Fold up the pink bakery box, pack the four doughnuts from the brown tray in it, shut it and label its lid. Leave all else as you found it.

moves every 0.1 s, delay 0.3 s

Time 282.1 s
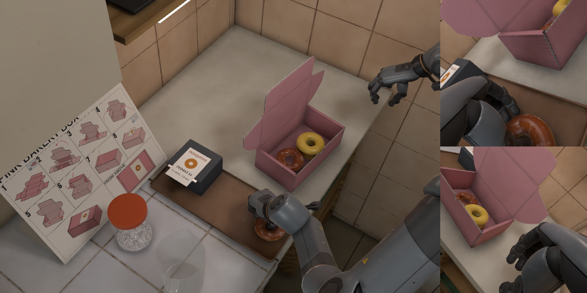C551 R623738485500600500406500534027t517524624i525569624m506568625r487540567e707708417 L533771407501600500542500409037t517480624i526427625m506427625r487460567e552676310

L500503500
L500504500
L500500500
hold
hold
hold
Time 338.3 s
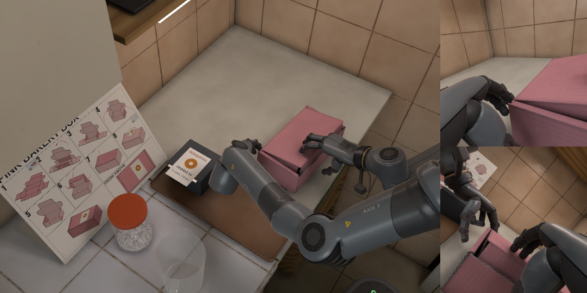C551 R570754441467590530433455560072t517505623i528593624m506593624r487540566e686708442 L529764449550583525514521403059t516491623i527416624m506415624r487460566e552693348

Ri500498500
R500502500499498500500i500497500m500497501
R501504500499497500500i500497500m500496500
R501506500m500496500
R501506499500499500500m500496500
R501506499m500496500
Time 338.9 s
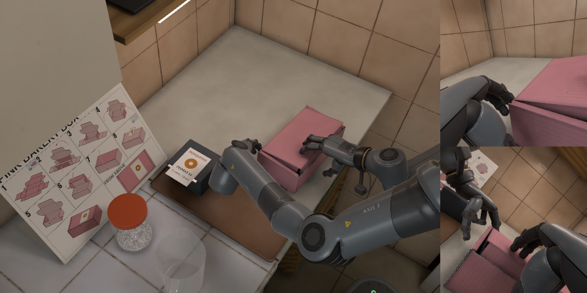C551 R570754441467590529433456559073t517503623i528593624m506593625r487541567e686708442 L529764449550583525514521403059t516491623i527416624m506415624r487460566e552693348

R502506499m500495500
R502505499i500499500
R502505499m500495500
R502506499
R502505499
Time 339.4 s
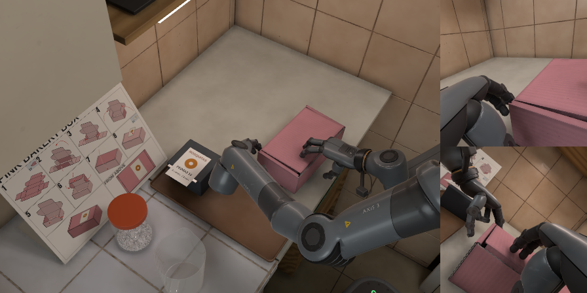C551 R571757441466590529432456558071t517503623i528591624m506592625r487541567e687708442 L529764449550583525514521403059t516491623i527416624m506415624r487460566e552693348

R501501499
R501497500
R500495500
R500494500m500501500
R500494500m500503500
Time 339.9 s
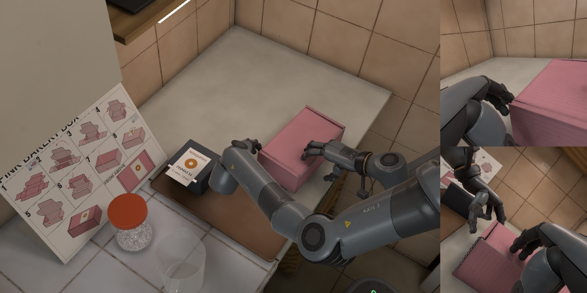C551 R572759441466590529432456558070t517503623i528590624m506590625r487541567e687708442 L529764449550583525514521403059t516491623i527416624m506415624r487460566e552693348

R500494500
R500494500
R500494500
R500494501
R501494501
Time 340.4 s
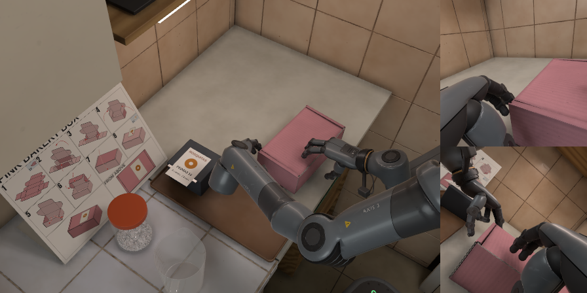C551 R572756440466590528431456558070t517503623i528590624m506589625r487541567e688708442 L529764449550583525514521403059t516491623i527416624m506415624r487460566e552693348

hold
hold
hold
hold
hold
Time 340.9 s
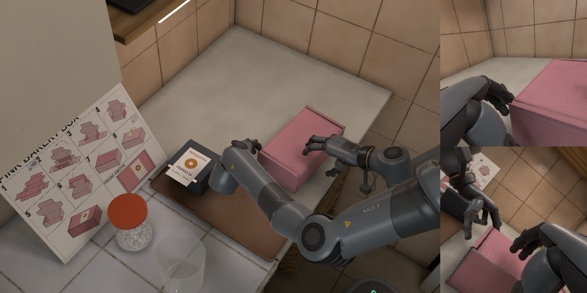C551 R572754440466590528431456558070t517503623i528590624m506590625r487541567e689708442 L529764449550583525514521403059t516491623i527416624m506415624r487460566e552693348

R500499499
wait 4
R500499501e504503489
Re507505480
R501500500
hold
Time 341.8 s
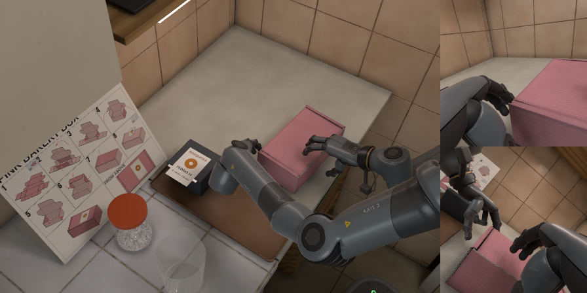C551 R572753440466590528431456558070t517503623i528590624m506590625r487541567e689708442 L529764449550583525514521403059t516491623i527416624m506415624r487460566e552693348

hold
hold
R503479499 L497489499
R506458498500501499500 L495476496e491490485
R506450505499503495500 L496461494e487485477
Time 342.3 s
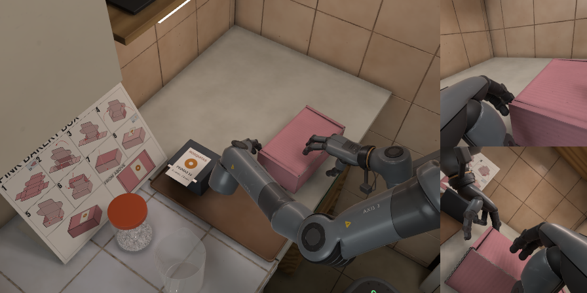C551 R572753440466590528431456558070t517503623i528590624m506590625r487541567e691709437 L529764449550583525514521403059t516491623i527416624m506415624r487460566e552692348

R503452514499504491500 L501453493
R502453521498504490500 L513454489
R504455525497504490500 L525461483
R507456528497503491500 L526466481500501501500
R510457529497502492500 L515469483501502503500t501499500m500501500
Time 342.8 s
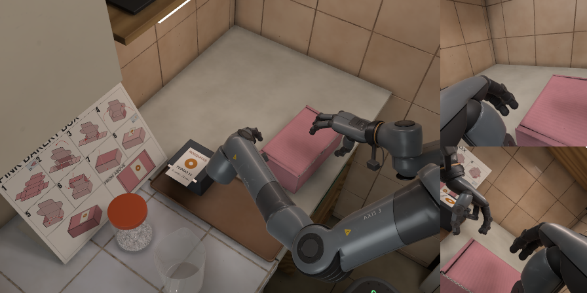C551 R574732444475593528431463561070t517503623i528590624m506590625r487541567e691709436 L529747446550583525514521403060t516491623i527416624m506415624r487460566e548687339

R513459530497501492500 L488476487503505508500
R515462531496500493500e486495515 L463483490505508512500i500501500m500500501
R517464533496498494500 L450486492506510514500t500499500m500501500
R520466534496497494500 L448487492506510514500
R526469533496496495500 L450486492505510514500t500499500
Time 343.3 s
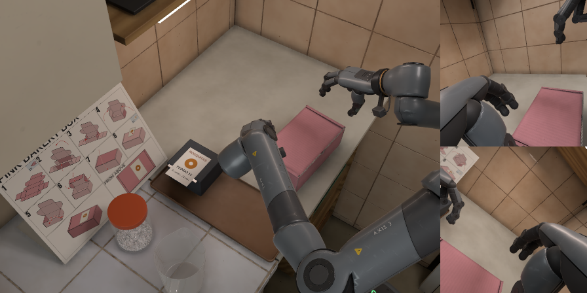C551 R580708458491597523429478566070t517503623i528590624m506590625r487541567e682708439 L532730437543587525507524403059t517491623i527416624m506416624r487460566e546679323

R530471532496495496500 L452485491505509515500i500501500
R534474531496494497500 L452485491506509515500t500495500i500503500m500502500
R536477531496494497500 L451486491506509515500t500498500i500502500e487490520
R539482530497493497500 L450487491505509515500t500495500i500502500m500502500
R540486529497492498500 L449487491505509516500t499500500
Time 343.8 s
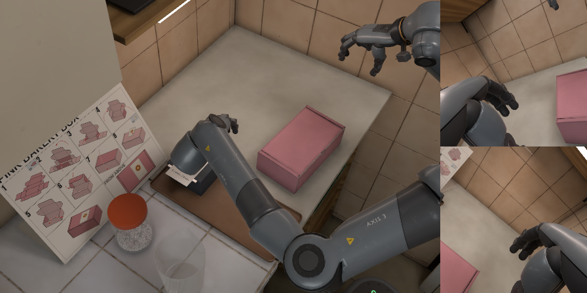C551 R593691476498599514422490562070t517503623i528590624m506590625r487541567e679705447 L504723433524593528482533407057t517490623i527417624m506416624r487460566e542676329

R543489527496491498500 L451487492505509516500m500501500
R546492525496491498500 L455487492505508514500t500501500
R548496524497491499500e520498501 L472492495503505509500
R548499522497491499500e534495505
R549501520497490500500e547490507
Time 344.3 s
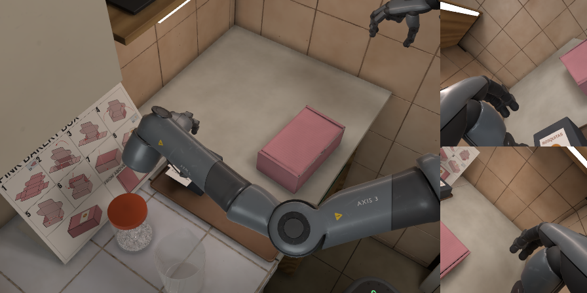C551 R614683491501600506414497550070t517503623i528590624m506590625r487541567e685704451 L477716429503593536457534416051t516487624i527419624m506418624r487460566e535670343

R546502517498490500500e550487505 L501499499
R529501509498494500500e532491502
R510500503
L498502499
hold
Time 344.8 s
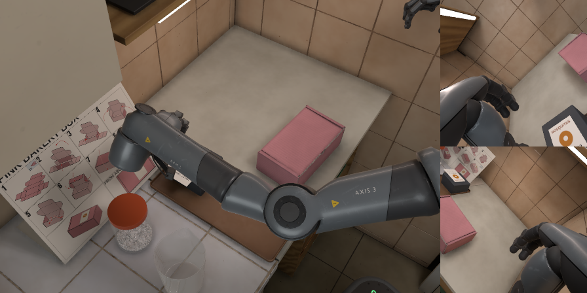C551 R640682501500600501406500535070t517503623i528590624m506590625r487541567e704701453 L472715428499593537453533418052t517487624i527419624m506419625r487460566e533667349

hold
hold
L503498500
R502500500 L503498500
L501499499
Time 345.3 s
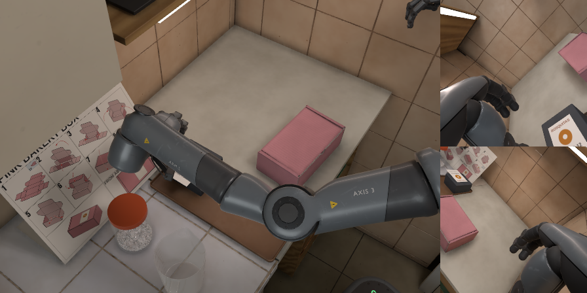C551 R640682501500600500406500534070t517503623i528590624m506590625r487541567e707700453 L471715427499593537453533418052t517487624i527419624m506419625r487460566e533667349

L500500499
hold
hold
R501501500 L501500500
R501506500e501506500 L501505500e499504500
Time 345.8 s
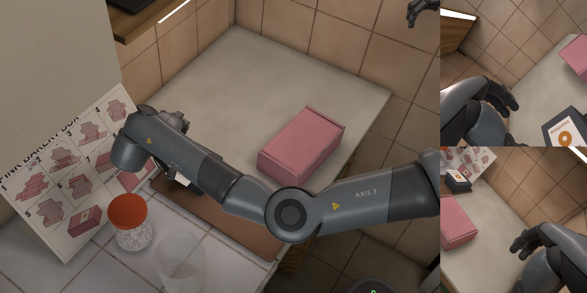C551 R640682501500600500406500534070t517503623i528590624m506590625r487541567e707700453 L472715427499593537453533418052t517487624i527419624m506419625r487460566e533667348

R500514500e501514500 L500513500e499512501
R500521500e501520499 L499521500e499519502
R499526500e502522497 L499526501e500522503
R499525500e502522497 L500525501e500522502
R500521500e500521500 L501521500e500520500
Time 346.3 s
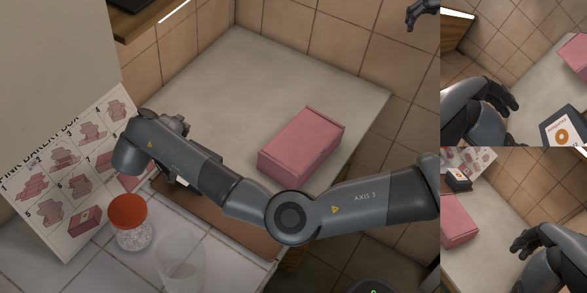C551 R640687501500600500406500534070t517503623i528590624m506590625r487541567e707702453 L472718427499593537453533418052t517487624i527419624m506419625r487460566e533670347

R501519500e499520501 L501519499e500520500
R501519500e500520501 L500519499e500520500
R500520500e500520500 L500520500e500520500
R500518500e499520501 L500519500e500519500
R500513500e497518505 L500514500e499518498
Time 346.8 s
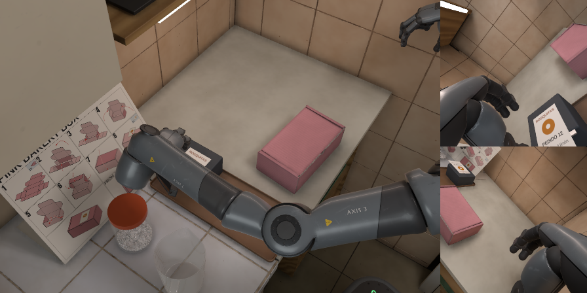C551 R640699502500600500406500534070t517503623i528590624m506590625r487541567e708714452 L472731427499593537453533418052t517487624i527419624m506419625r487460566e533681348

Re498510505 Le499510498
hold
hold
hold
hold
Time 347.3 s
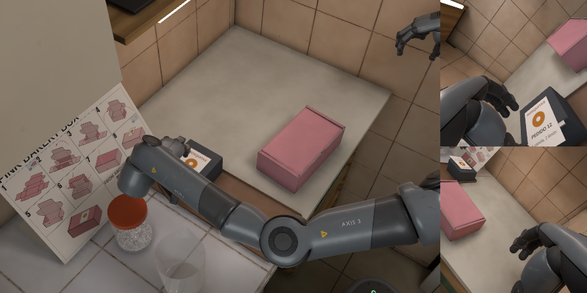C551 R640706502500600500406500534070t517503623i528590624m506590625r487541567e707723453 L472738427499593537453533418052t517487624i527419624m506419625r487460566e533690347

L500516502
L499531503500501500500
L498538503
L498534504
L504524508t500496500i500502500m500502500
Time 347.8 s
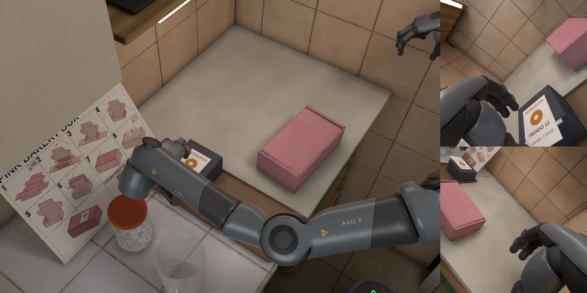C551 R640705501500600500406500534070t517503623i528590624m506590625r487541567e707723453 L472740428499593537453533418052t517487624i527419624m506419625r487460566e533690349

L508511512t500498500
R501500499 L507503509t500497500
L504500505t500493499i500504500m500503499r500500498
L501500501t500497500m500504500r500500501
L500499500t500497500i500502500m500502500r500500499
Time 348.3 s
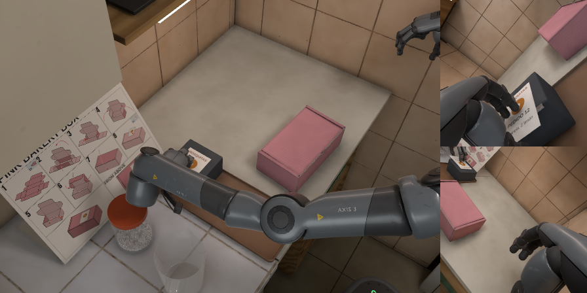C551 R640706502500600500406500534070t517503623i528590624m506590625r487541567e707723453 L474755432500593537452533418048t517485624i527421624m506420625r487460566e535692360

L499499498t500500501i500501500r500500501
Lt500497500i500504500m500505500
L500498499t500497500
L500498499t500495500i500504500
L499499498t500496500i500504500m500504500
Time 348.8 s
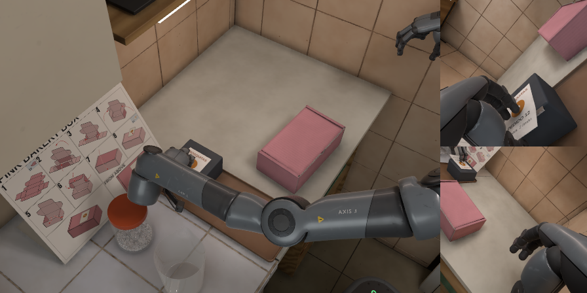C551 R640706502500600500406500534070t517503623i528590624m506590625r487541567e707723453 L474755432500593537452532418041t517481624i526424624m506423624r487460566e535693359

L499499499t500496500i500504500m500504500
L499498499t500496500i500504500m500504500
Lt500496500i500504500m500504500
L500499498t500496500i500504500m500504500
L500499498t500496500i500504500m500504500
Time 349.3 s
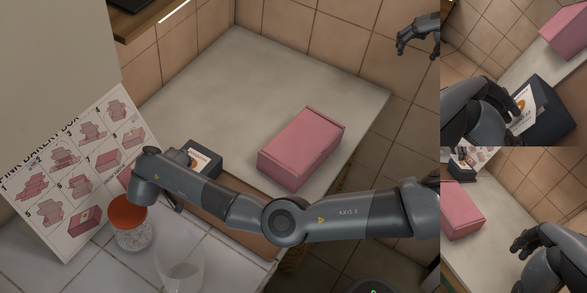C551 R640706501500600500406500534070t517503623i528590624m506590625r487541567e707723453 L474754431500593537452533418028t517475624i526431624m506431624r487460567e535693359

L500498498t500496500i500504500m500504500
Lt500496500i500504500m500505500
L499499499t500496500i500504500
L499499499t500497499i500501500m500501500
L500499499t500493498i500503499m500503499r500500498
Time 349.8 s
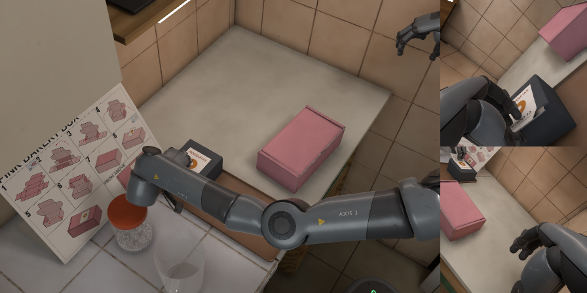C551 R640706501500600500406500534070t517503623i528590624m506590625r487541567e707723453 L474753431500593537452533418017t517470624i525436624m506436624r487460567e535693358

L500498499t500497500i500503500m500503500r500500501
Lt500499500i500501500m500501500r500500501
L500498500t500496499i500502500m500502499r500500499
L500498500t501491497i500504499m500504498r500500497
Lt501489497i500506499m500505498
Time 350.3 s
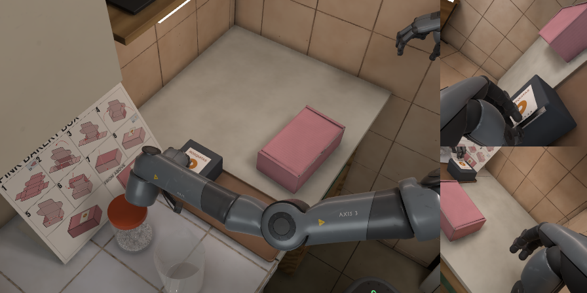C551 R640706502500600500406500534070t517503623i528590624m506590625r487541567e707723453 L473753430500593537452533418006t517463623i525440624m506441624r487460566e535693357

L500499499t501492497i500505498m500505498r500500497
L500499499t501494498i500505498m500506498r500500497
Li500506498
Lm500506498r500500497
Li500505499
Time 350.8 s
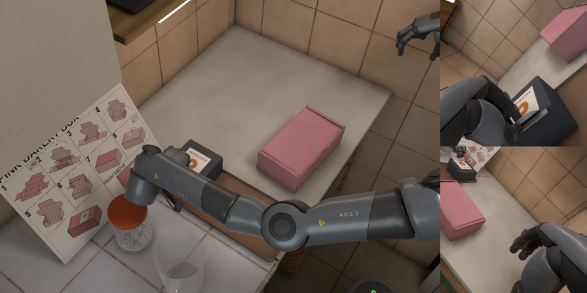C551 R640706502500600500406500534070t517503623i528590624m506590625r487541567e707723453 L474752431500593537452533418000t517458622i524442624m506442624r487460563e535693357

Lt501494498r500500497
L500499499r500499497
L501494501t501493498m500506497
L503488503
L505485506r500499499
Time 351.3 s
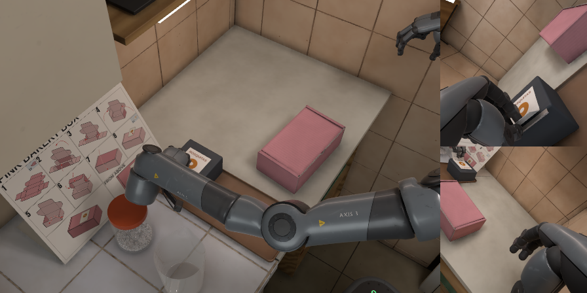C551 R640706502500600500406500534070t517503623i528590624m506590625r487541567e707723453 L474751431500593537452533418000t517459622i524443624m506443624r487460559e535693356

L506484507
L507483509m500506498r500499499
L508482510e498497491
L509480511i500504499
L508478511t501493498i500505498
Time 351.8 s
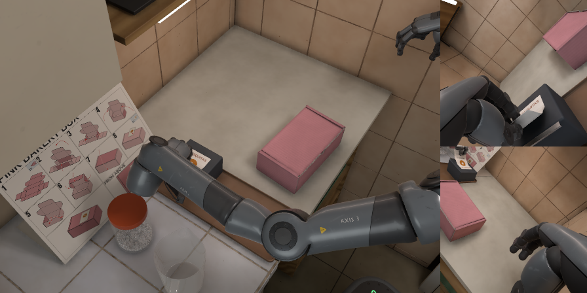C551 R640706501500600500406500534070t517503623i528590624m506590625r487541567e707723453 L475746433499593537452532418000t517458622i524444624m506444624r487458557e535693352

L508476512
L507472511
L504465507
L501462502
L500474499
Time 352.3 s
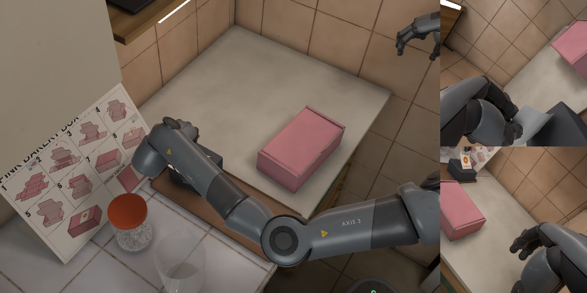C551 R640706501500600500406500534070t517503623i528590624m506590625r487541567e707723453 L480734439499593537453532418000t517458622i524444624m506446623r486458556e534692348

L500491499
hold
hold
hold
hold
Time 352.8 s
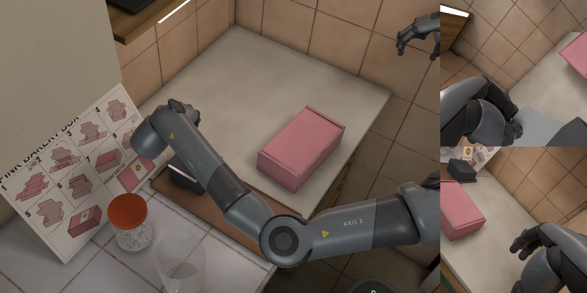C551 R640706501500600500406500534070t517503623i528590624m506590625r487541567e707723453 L481720440499593537453533418000t517458622i524444624m506446624r486457556e532688347

hold
L500500500
hold
hold
hold
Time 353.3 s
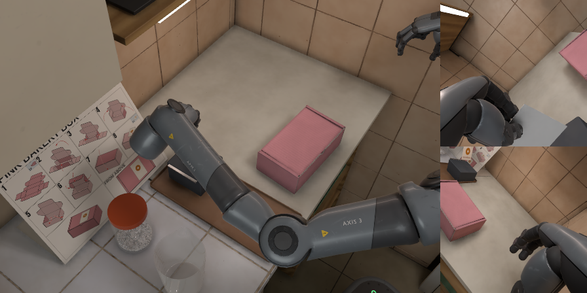C551 R640706501500600500406500534070t517503623i528590624m506590625r487541567e707723453 L481721440500593537452533418000t517458622i524444624m506446624r486457556e532688347

hold
R501485499500499503500e507492509 L511496511498493502500
R500470498500498505500e514483519 L522492522497485503500
R495464494500499502500e516473530 L530489525497482504500
R491469491501501497500e515467534 L532488523499482504500
R493482493501501496500e509477522 L533490520500482504500
R496494497e503491507 L533491518501483504500
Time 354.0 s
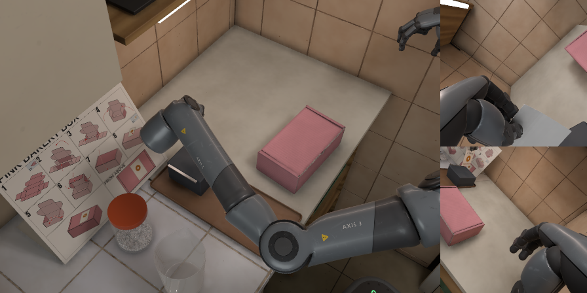C551 R640701501498600500406498533070t517503623i528590624m506590625r487541567e710719457 L483720444495593535458530415000t517458622i524444624m506446624r486458556e533689342

L535491516502483504500
L538491515502483504500
L540493514503482504500
L540495513504482504500
L539497511504482504500
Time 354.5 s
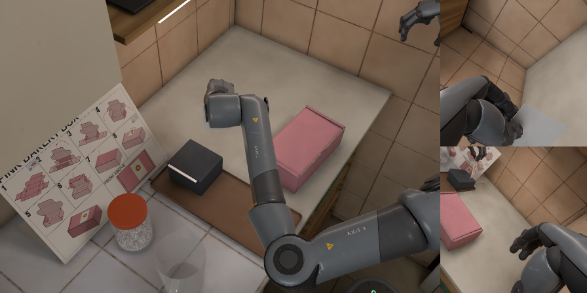C551 R637691499501600501406500534070t517503623i528590624m506590625r487541567e714710466 L502714455476592530488528405000t517458622i524444624m506446624r486457556e535689334

L539499510505482504500
L541502509505483503500
L543504509505483503500
L543506508506483503500
L544509508506483503500
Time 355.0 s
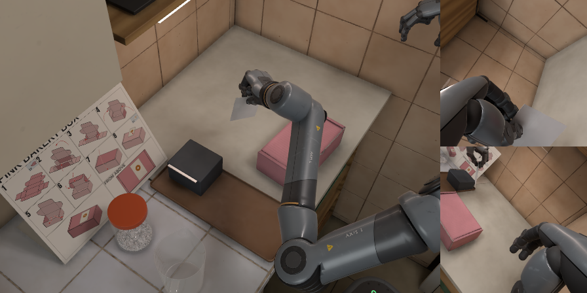C551 R637691499500600501406500534070t517503623i528590624m506590625r487541567e714710466 L523711462461588526517535408000t517458622i524444624m506446624r486458556e543705342

L544513507506483503500
L544515507507484502500
L545518507507484502500t500493498m500505498
L542518506506485501500e529513525
L526511504504491501500
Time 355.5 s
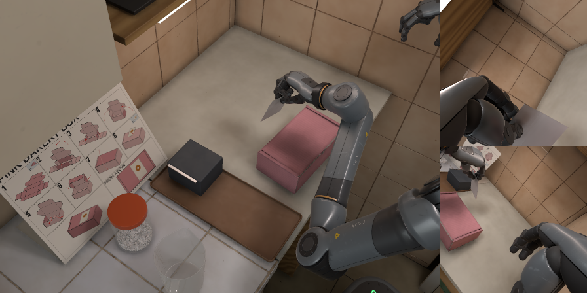C551 R638691499500600501406500534070t517503623i528590624m506590625r487541567e714710466 L546716465450584522543546422000t517458622i524444624m506446624r486458556e557720356

L509504501
hold
hold
hold
hold
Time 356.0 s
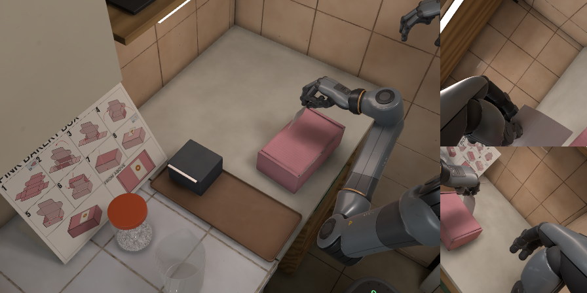C551 R638691499500600501406500534070t517503623i528590624m506590625r487541567e714710466 L563722468445581519557553437000t517458622i524444624m506446624r486458556e569725365

L502511501500499500500
L503522501
L505524498
L507519495499500500500
L509516493497500498500
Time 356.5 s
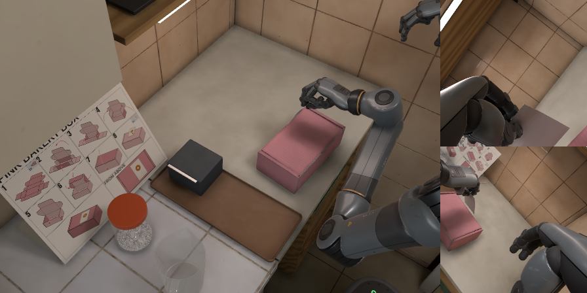C551 R638691499500600501406500534070t517503623i528590624m506590625r487541567e714710466 L563724468445581518557553437000t517458622i524444624m506446624r486457556e570725365

L509516493496500496500t500492497i500506498m500506497
L509517493494500494500
L508518494492500492500e505502500
L506519495490500491500
L505519496490500491500t500491497
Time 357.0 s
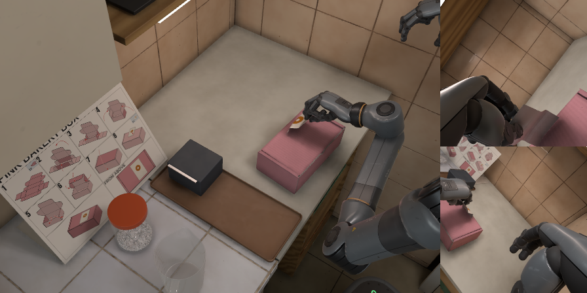C551 R637691499500600501406500534070t517503623i528590624m506590625r487541567e714710466 L566734466446583516558550436000t517458623i524444624m506446624r486458556e573727361

L504518497491500492500
L503515498492500493500t500493498i500504499m500503498
L501508500493500494500t500498499i500501499m500501499
L500502501495501495500t500501500i500499500m500499500
L500499502496501496500t500502500m500499500
